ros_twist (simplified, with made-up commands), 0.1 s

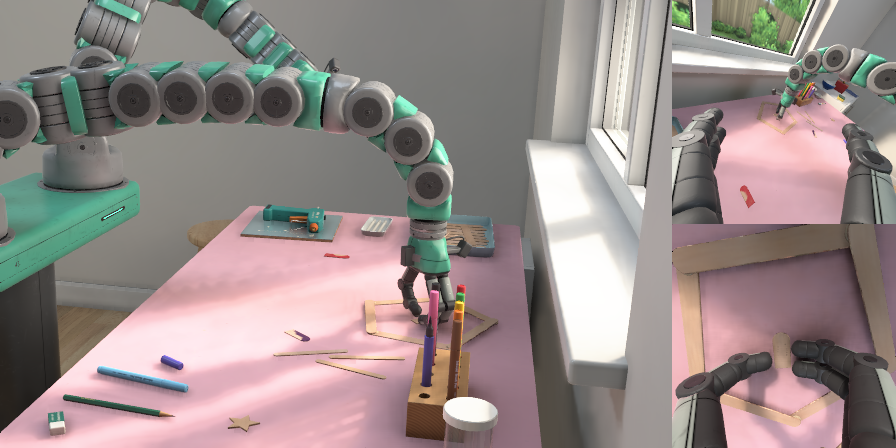R 810 -65 2, 1 1 -100, 66 -75 0, 18, tips 0 -20 129, 12 15 130, -12 15 130. L 592 257 280, 63 -74 -26, -65 -68 35, 126, tips 0 75 145, 12 -74 147, -12 -74 147. Camera 956 -1428 545, -21 94 -27, 97 22 3

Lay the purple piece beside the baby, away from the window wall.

right_twist: {linear: {x: -0.017, y: -0.014, z: 0.082}, angular: {x: 0.20, y: -0.41, z: -0.35}}
right_gripper: {position: 0.027}
right_thumb: {thumb_x: 0.000, thumb_y: -0.030, thumb_z: 0.000}
right_index: {index_x: 0.000, index_y: 0.051, index_z: 0.000}
right_middle: {middle_x: 0.000, middle_y: 0.050, middle_z: 0.000}
left_twist: {linear: {x: 0.000, y: 0.000, z: 0.000}, angular: {x: 0.00, y: 0.00, z: 0.00}}
left_gripper: {position: 0.126}
left_thumb: {thumb_x: 0.000, thumb_y: 0.000, thumb_z: 0.000}
left_index: {index_x: 0.000, index_y: 0.000, index_z: 0.000}
left_middle: {middle_x: 0.000, middle_y: 0.000, middle_z: 0.000}
